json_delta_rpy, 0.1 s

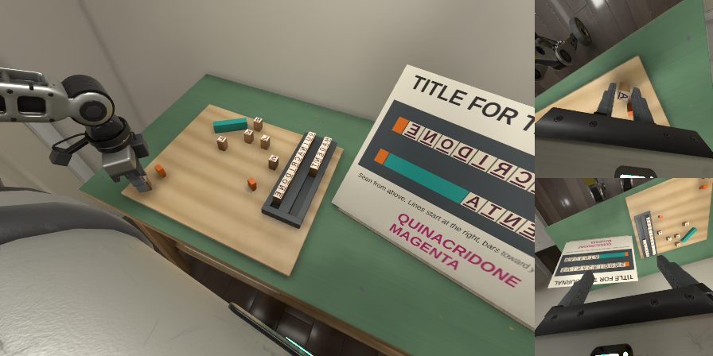R 402 28 463, 0 0 -100, 0 100 0, 110. L 238 448 45, 0 0 -100, 60 80 0, 28. Base. Head 32 53. Camera 103 39 497, 51 31 -80, 52 -85 0

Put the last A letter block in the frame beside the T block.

{"left": {"grip": 0.09}}
